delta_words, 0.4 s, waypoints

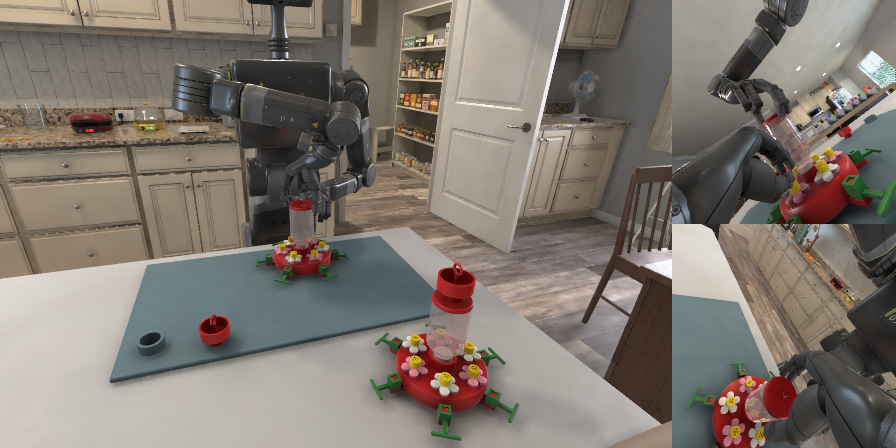R -76 291 796, 0 100 0, -81 0 58, 66, tips 15 6 124, 24 87 125, 6 87 125, -10 41 66, -21 39 59. L -61 382 842, 1 56 -83, -1 83 56, 1, tips 16 -40 123, 24 -56 125, 6 -56 125, -10 -40 66, -21 -39 59. Base. Camera 462, 1 39 92, 100 -2 0

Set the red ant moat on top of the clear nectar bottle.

R near 1 ccw 7 close 1t500500500i500500500m500501500r500500500l499500499 L down 8 tipaway 1 open 29t497529504i500501500m500500500r500500499l500500500 B500500500
